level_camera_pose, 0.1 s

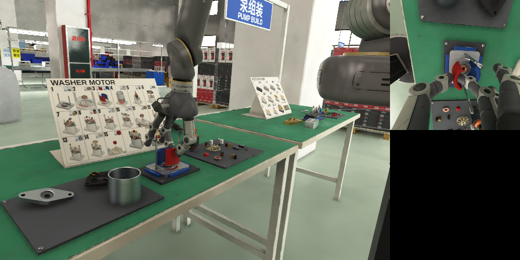R -47 249 760, -6 100 5, -75 -8 66, 4, tips 0 -15 176, 30 95 177, 0 12 178, -30 94 176. Base. Camera 328, 1 24 97, 100 -5 0
R488562440494600505425492566004t500500500i500500500m500500500r500500500 B500500500

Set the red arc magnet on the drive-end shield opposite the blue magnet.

R488563440494600506426492566000t500513495m500478489
